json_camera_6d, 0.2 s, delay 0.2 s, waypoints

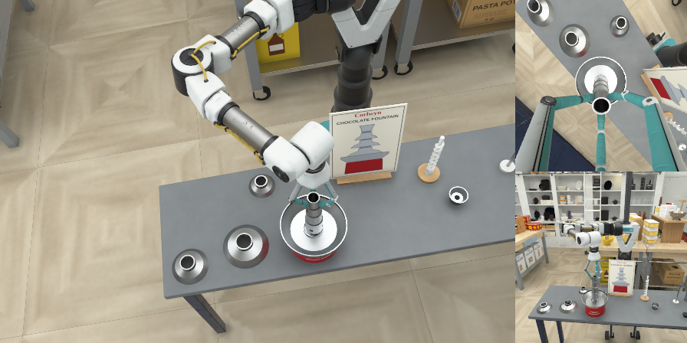R 150 76 1342, 11 47 88, 87 -48 15, 28, tips 0 -20 198, 19 10 199, -17 10 198. Base. Camera 1519, -11 -47 -87
{"arm": {"position": [0.150, 0.076, 1.342], "rotation": [-0.487, -0.743, 0.460, 0.867, -0.477, 0.148], "gripper": 0.028, "thumb": [0.000, -0.020, 0.198], "index": [0.019, 0.010, 0.199], "middle": [-0.017, 0.010, 0.198]}, "base": [0.000, 0.000, 0.000]}

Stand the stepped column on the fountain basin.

{"arm": {"position": [0.148, 0.080, 1.354], "rotation": [-0.486, -0.738, 0.468, 0.866, -0.477, 0.147], "gripper": 0.014, "thumb": [0.000, -0.009, 0.194], "index": [0.004, -0.002, 0.193], "middle": [-0.004, 0.001, 0.194]}, "base": [0.000, 0.001, 0.000]}
